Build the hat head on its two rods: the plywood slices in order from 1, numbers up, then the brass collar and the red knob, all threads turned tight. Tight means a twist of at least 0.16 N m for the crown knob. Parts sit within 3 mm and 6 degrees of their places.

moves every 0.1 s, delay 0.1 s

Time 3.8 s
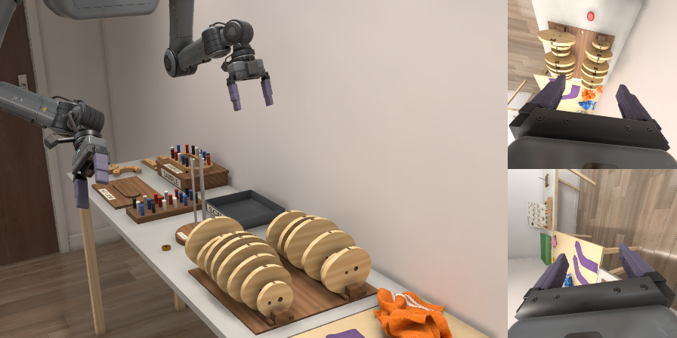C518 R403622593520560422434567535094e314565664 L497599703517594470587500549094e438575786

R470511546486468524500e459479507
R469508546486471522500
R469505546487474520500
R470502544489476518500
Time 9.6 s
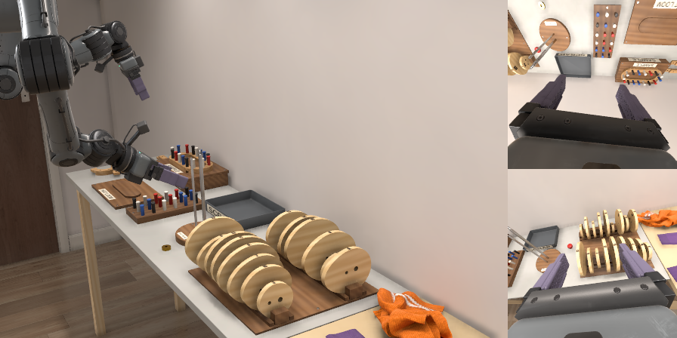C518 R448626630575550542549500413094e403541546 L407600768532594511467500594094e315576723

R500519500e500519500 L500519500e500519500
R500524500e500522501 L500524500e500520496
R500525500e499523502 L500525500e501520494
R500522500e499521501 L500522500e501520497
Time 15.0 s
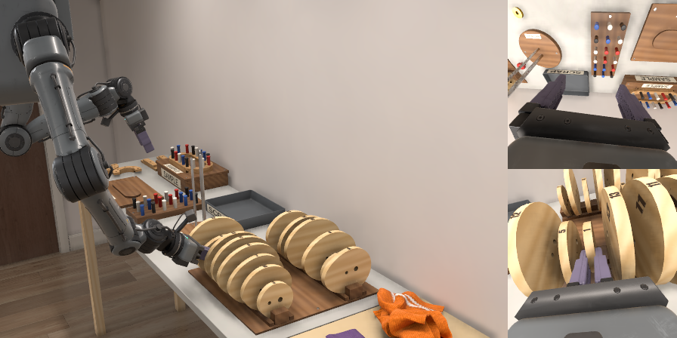C518 R471687643575551542549500413013e409599561 L407643768532594511467500594094e315619723

R501469499
R501457500501500500500
R500449501504500501500
R499446503506500502500
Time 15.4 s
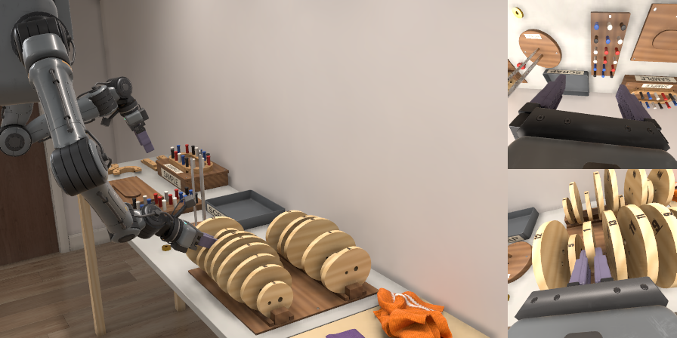C518 R471675642575551542549501413013e411592555 L407643768532594511467500594094e315619723

R498446508509500504500
R497446515512500506500
R495452521515500507500
R493462526516500508500
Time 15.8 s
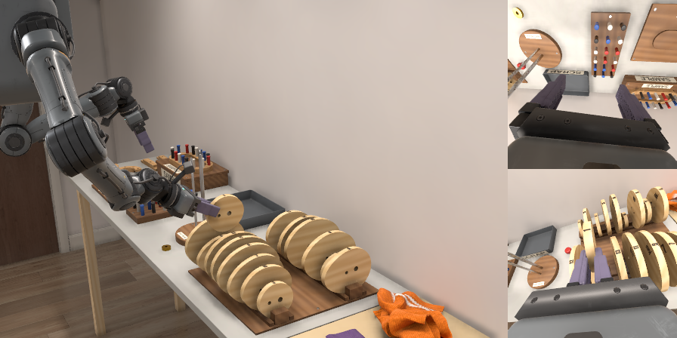C518 R470651646572550548548515414013e413579546 L407643768532594511467500594094e315619723

R492473530517500508500e507496501
R492481533518500508500
R492486534518500509500
R491489533517500509500
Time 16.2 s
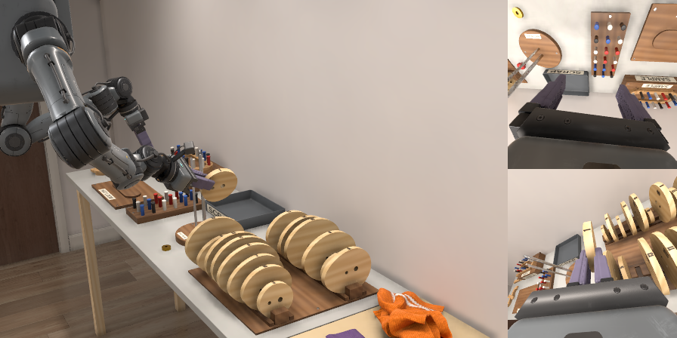C518 R466638659565546560544542421013e416577546 L407643768532594511467500594094e315619723

R491490533517499508500
R491490533517500508500
R491489533517500509500
R491489533517500509500
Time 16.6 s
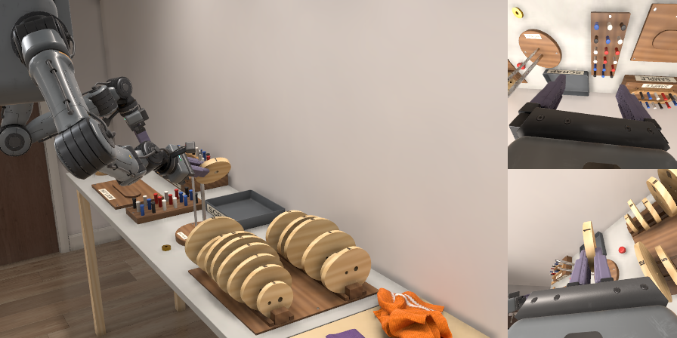C518 R461633673559538571536567435013e416584551 L407643768532594511467500594094e315619723

R492489533517500508500
R492490533517500508500
R492489532517500509500
R492489532517500509500
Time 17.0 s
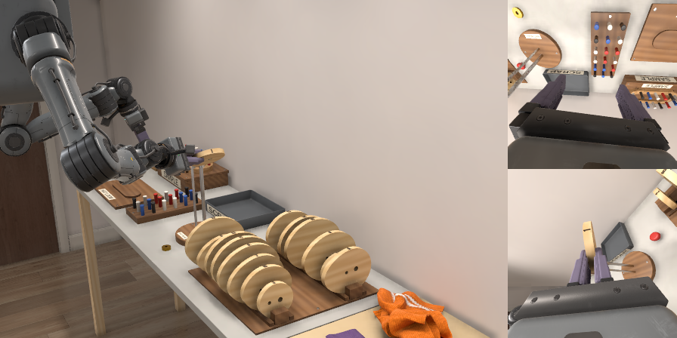C518 R457629688555526579525585454013e416593559 L407643768532594511467500594094e315619723

R491489533518500508500e499522523
R491491533518500508500
R492496534516500508500
R491504535515500508500
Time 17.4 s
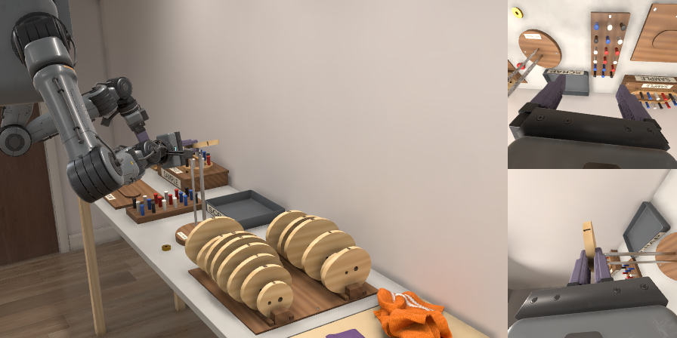C518 R453624702552512585512597479013e414603569 L407643768532594511467500594094e315619723

R492509531513500507500
R493510523509500505500
R496508514505500503500
R498505508503500501500
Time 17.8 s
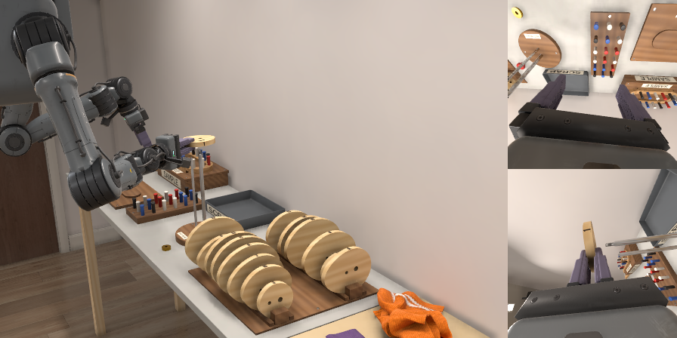C518 R449627715551502586501600497013e410612582 L407643768532594511467500594094e315619723

R499503504
hold
hold
hold
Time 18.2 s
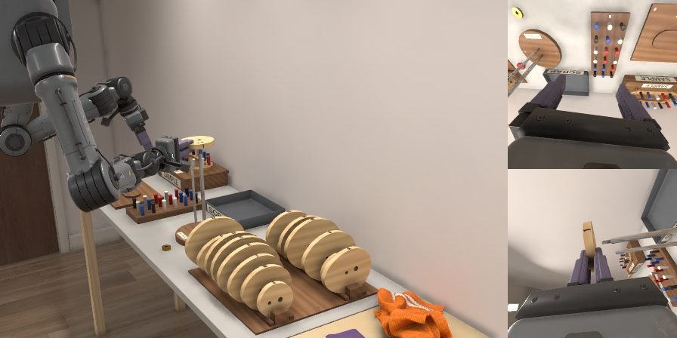C518 R448629717551500586500600500013e409613584 L407643768532594511467500594094e315619723

R500506501501498500500
R499512502501497501500
R499516501
R499516500
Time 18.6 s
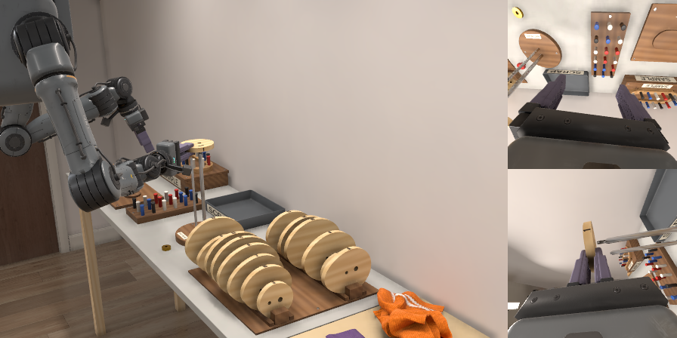C518 R448632718549500587500600500013e409613584 L407643768532594511467500594094e315619723

R500517500
R500517500
R500520500
R499526500
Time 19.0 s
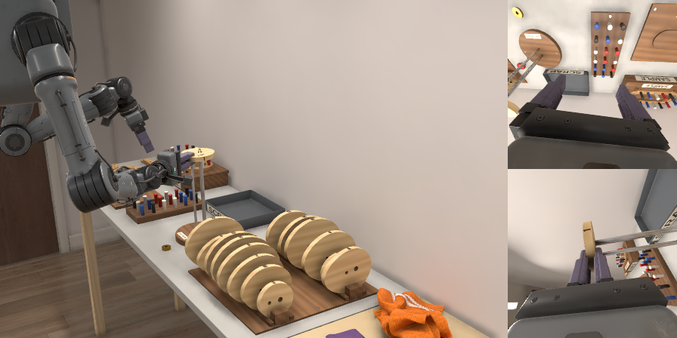C518 R448640718549500587500600500013e407614586 L407643768532594511467500594094e315619723

R500535501
R500543501
R499547500
R500548500
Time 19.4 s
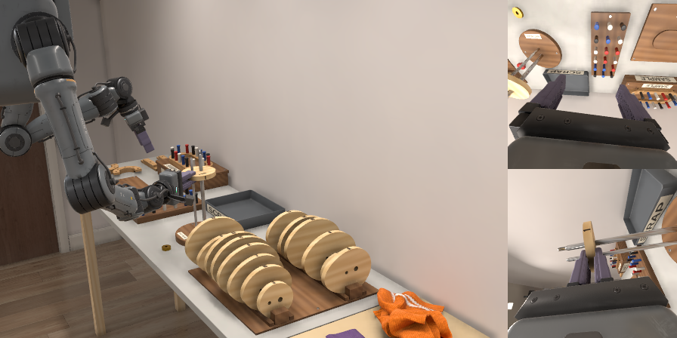C518 R448656718549499587500600501013e404617591 L407643768532594511467500594094e315619723

R500548501
R500547501
R500547500
R500545500
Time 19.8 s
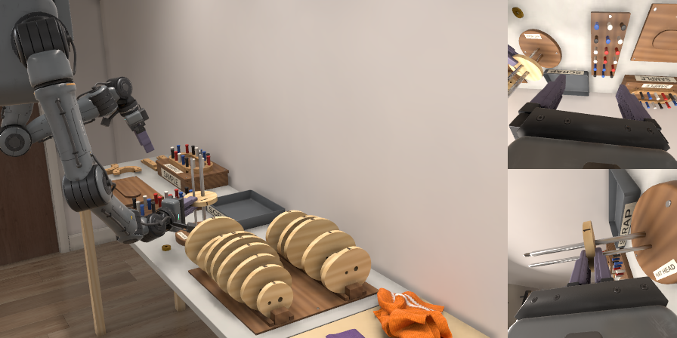C518 R448677718549499587500600501014e399621604 L407643768532594511467500594094e315619723

R500535500
R500525500499500500534
R500515500
R501507500
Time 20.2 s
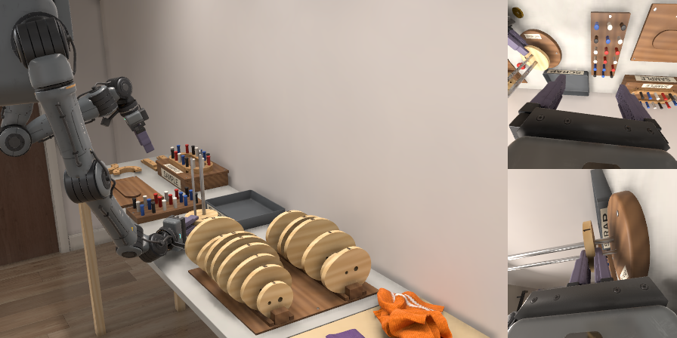C518 R448691718549500587500600500013e395622620 L407643768532594511467500594094e315619723

hold
hold
R500500500
hold
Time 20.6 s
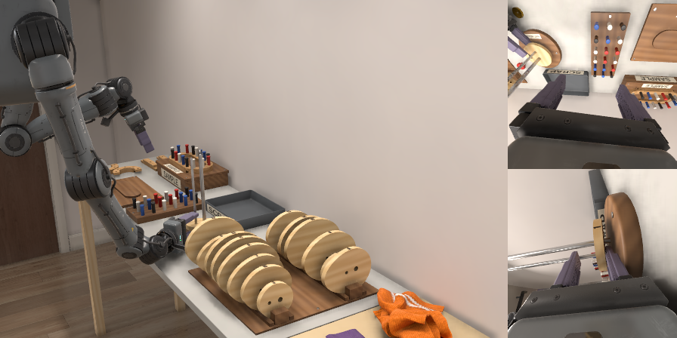C518 R448692718549500587500600500048e395622623 L407643768532594511467500594094e315619723

hold
hold
R497500496
R494500491
R491500484
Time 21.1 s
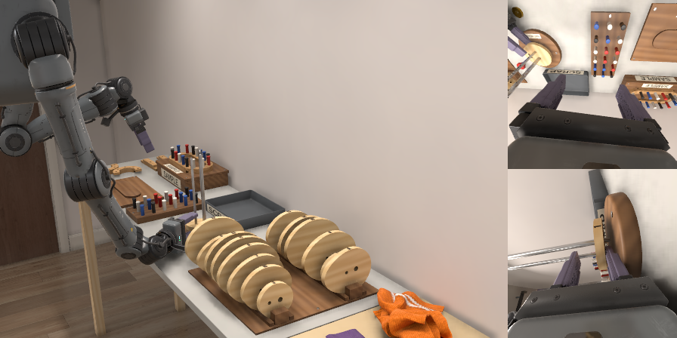C518 R447692717549500587500600500048e395622622 L407643768532594511467500594094e315619723

R489500480500500500476
R490498481499500499500
R494495486496500498500
R501490493492499497500
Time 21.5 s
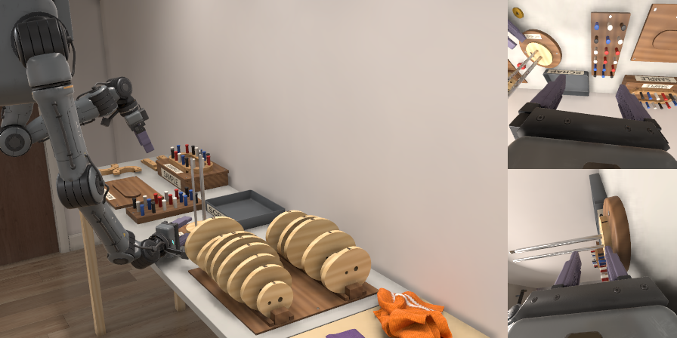C518 R443691709549501587501600498038e393623612 L407643768532594511467500594094e315619723

R507486498489499495500
R510483500486499494500
R511482500484498493500e528487470
R514481497483498493500
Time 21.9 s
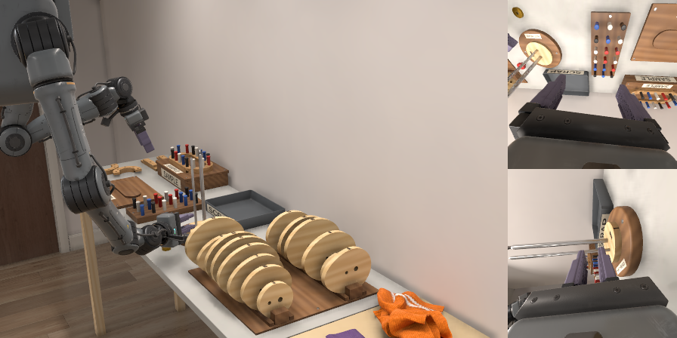C518 R446685708548513586509598480024e400620599 L407643768532594511467500594094e315619723

R517481495483499493500
R518482493483499493500
R521483492484498493500
R525483490484498493500
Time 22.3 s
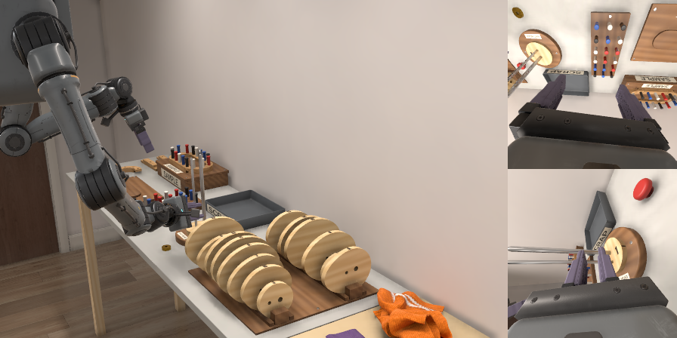C518 R454677706549529582521588457024e411614588 L407643768532594511467500594094e315619723

R528483488483498493500
R529484486483498493500
R531485484483499493500
R533486484483499493500
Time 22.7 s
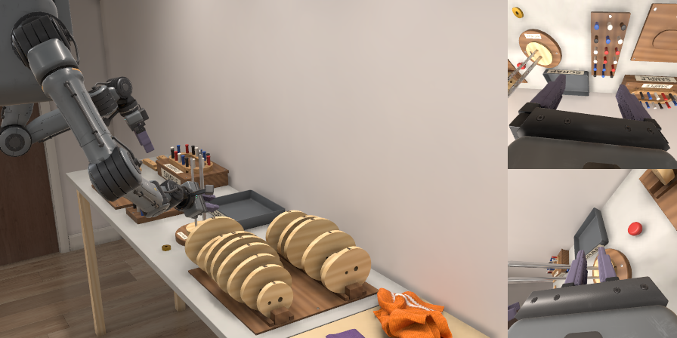C518 R466670700551543574531571437024e422606582 L407643768533594511467500594094e315619723

R533487484484499493500
R533489484484498493500
R532493484483498493500
R531496485483499493500
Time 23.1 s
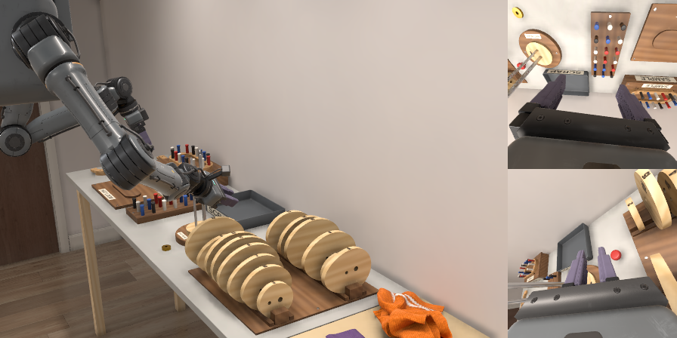C518 R481664694556554563540549423024e430599579 L407643768532594511467500594094e315619723

R529500486483499493500
R528504486483499493500
R527508487484499493500
R524510489485499494500
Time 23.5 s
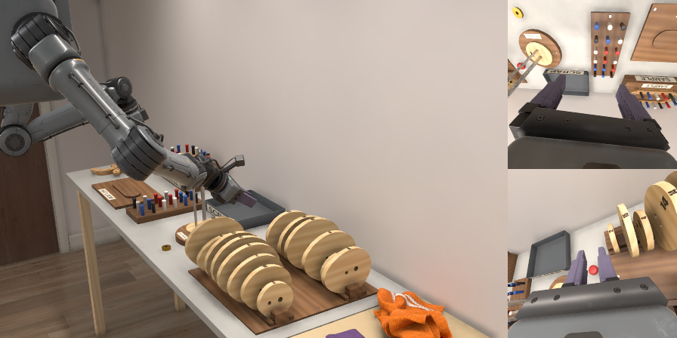C518 R494665688562561549546523414024e436595581 L407643768532594511467500594094e315619723

R521511490486499495500
R516510493489499496500
R510508495493499497500
R505505498496500498500
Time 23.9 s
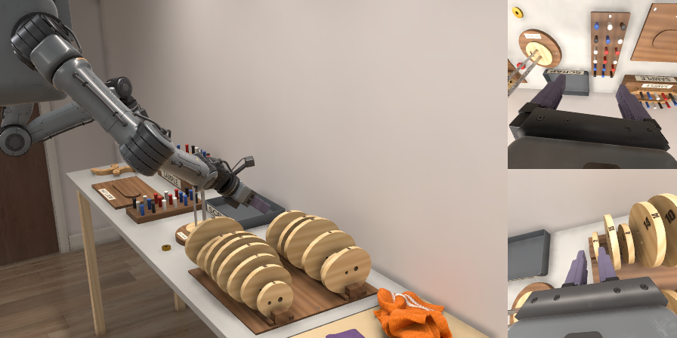C518 R503669684566564539548504413024e439594586 L407643768532594511467500594094e315619723

R503503498498500499500
R501501499499500500500
hold
hold
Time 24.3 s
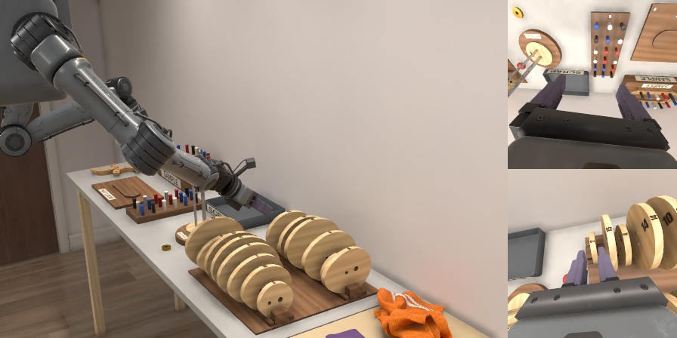C518 R504670684567565537549500413024e440594587 L407643768532594511467500594094e315619723

hold
R505508503
R511518506
R516525509
R517528510
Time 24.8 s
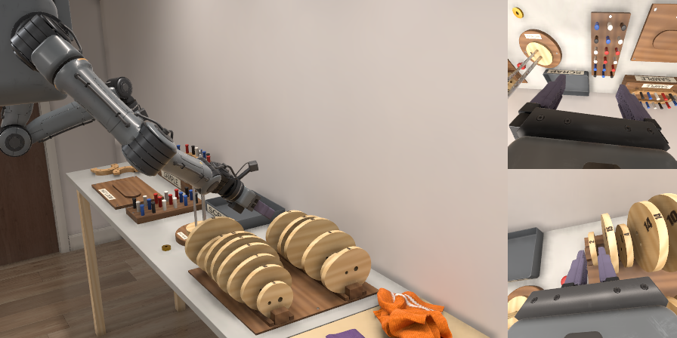C518 R506674685567565537549500413024e440595591 L407643768532594511467500594094e315619723

R515524508
R510517506
R505509502
hold
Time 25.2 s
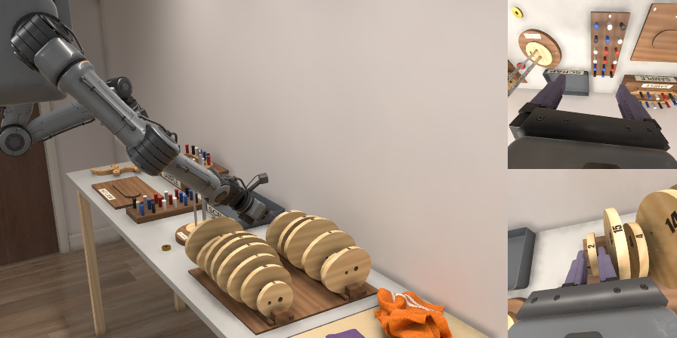C518 R512684689567565537549500413024e440599602 L407643768532594511467500594094e315619723

hold
R500500500500500500476
hold
hold
hold
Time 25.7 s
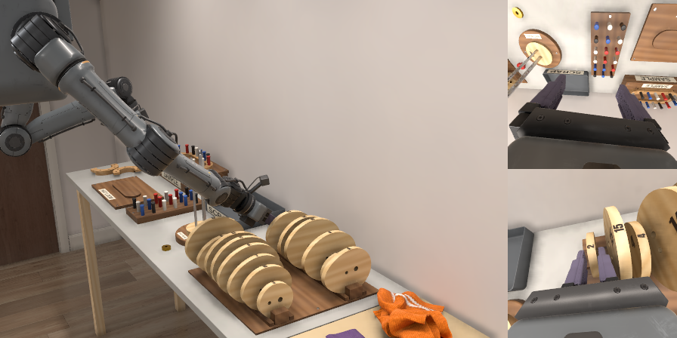C518 R513685689567565537549500413024e440599603 L407643768532594511467500594094e315619723

hold
hold
R500498500
R500489500
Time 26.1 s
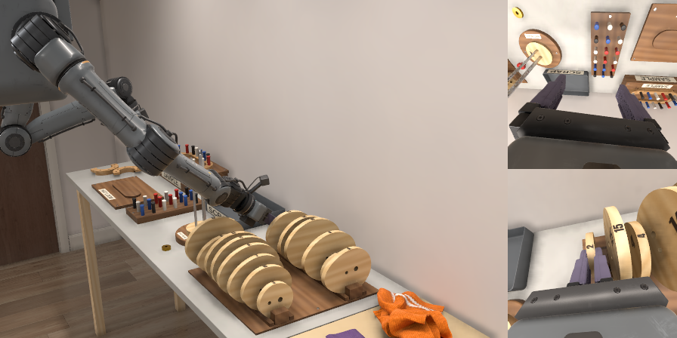C518 R513685689567565537549500413013e440599603 L407643768532594511467500594094e315619723

R500478500
R499464501503500501500
R497454503506500503500
R493450505511499506500
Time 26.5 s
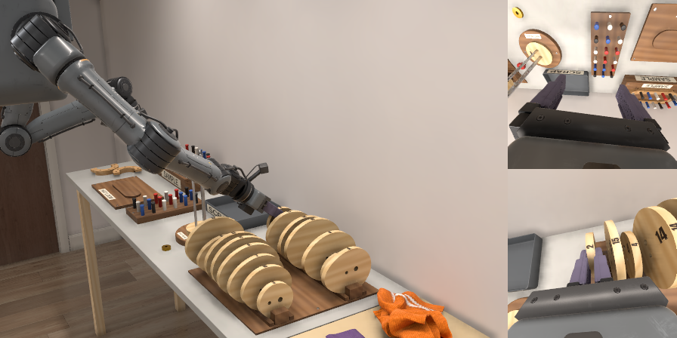C518 R512673689566565539548503413013e441596597 L407643768532594511467500594094e315619723

R489452507515500508500
R486456509517500509500
R484461510518500509500
R483466510518500508500e496493482
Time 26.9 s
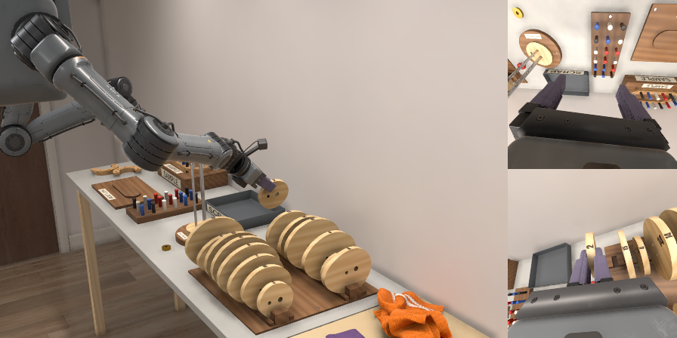C518 R507653692558562553546528416013e442591585 L407643768532594511467500594094e315619723

R482471510517500508500
R481476511517500509500
R479480512517500509500
R478482512518500508500
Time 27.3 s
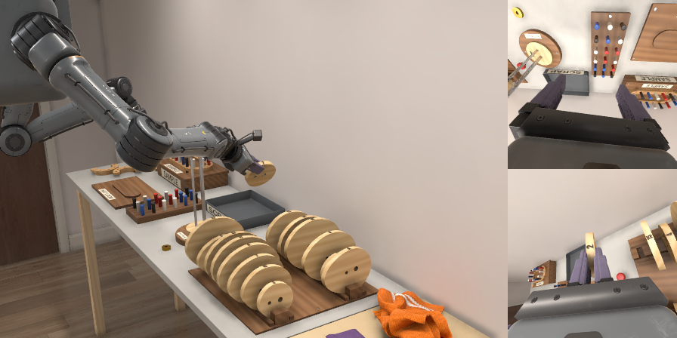C518 R498641697550554568540555427013e440589578 L407643768533594511467500594094e315619723

R479484512518500508500
R479484511517500509500
R478483512517500509500
R478483511518500508500
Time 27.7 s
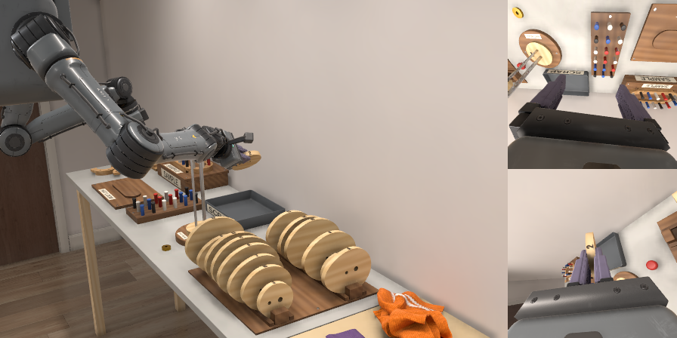C518 R489633701543542580531577444013e435591575 L407643768532594511467500594094e315619723

R478484511518500508500
R477484511517500509500
R476486512517500509500
R471491514517500508500
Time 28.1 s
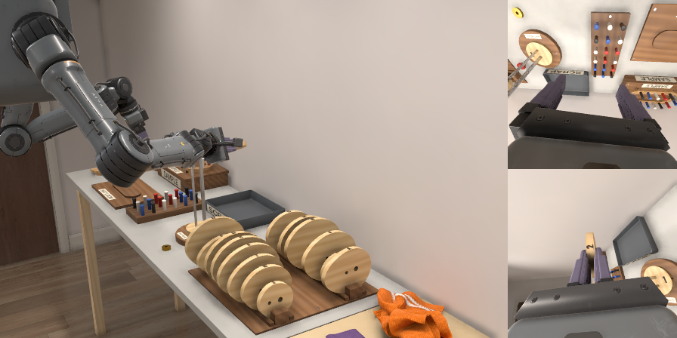C518 R478626706538525589518592466013e430595573 L407643768532594511467500594094e315619723

R466497516517500508500
R462503518517500508500
R461507518515500507500
R468508515511500506500
